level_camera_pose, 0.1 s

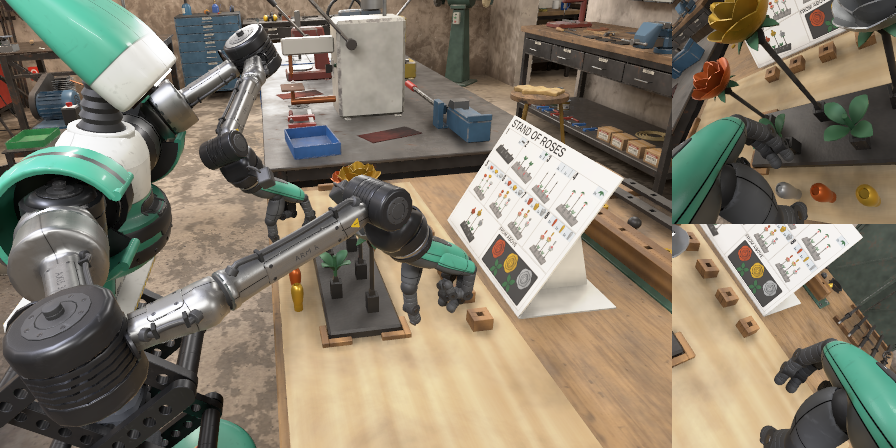R 116 433 611, 1 100 0, 84 -1 54, 43, tips 15 18 125, 24 76 126, 6 76 125, -10 41 66, -21 39 60. L -104 461 894, 1 100 1, -80 1 -60, 43, tips 15 -18 125, 24 -75 126, 6 -76 125, -10 -40 66, -22 -39 59. Base. Camera 598, -2 44 90, 100 4 0
R529608403501600500584499554043t500500500i500500500m500500500r500500500l500500500 L474615474501600501420501440043t500500500i500500500m500500500r500500500l500500500 B500500500

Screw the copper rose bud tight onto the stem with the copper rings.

Ri500499500 L474622474500600500421501439043t500501500i500501500
